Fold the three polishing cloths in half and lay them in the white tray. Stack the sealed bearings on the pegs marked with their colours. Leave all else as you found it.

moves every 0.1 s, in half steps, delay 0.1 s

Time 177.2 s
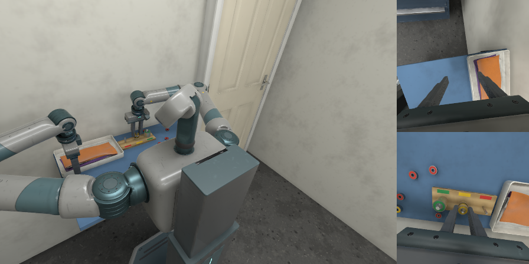C535 R430691498490599513422500437031e516618521 L383677413489598513438483576090e347622332

R500508500
hold
R500500500
hold
hold
R500498500501500502514
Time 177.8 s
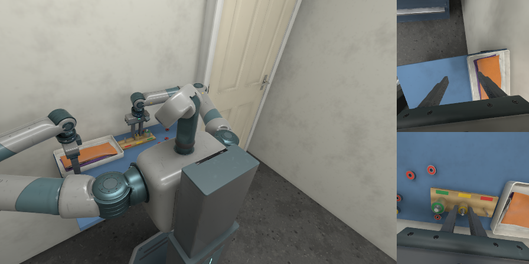C535 R430693498489599513422500437031e516619521 L383677413489598513438483576090e347622332

R500498500501500502513
hold
hold
hold
R504498500
hold
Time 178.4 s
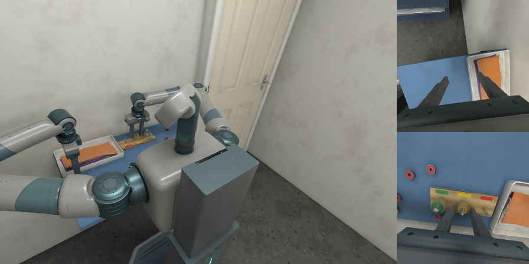C535 R430693499489598513422500437044e516619521 L383677413489598513438483576090e347622332

hold
hold
R502488499
R502478499
R502470499
R502468499
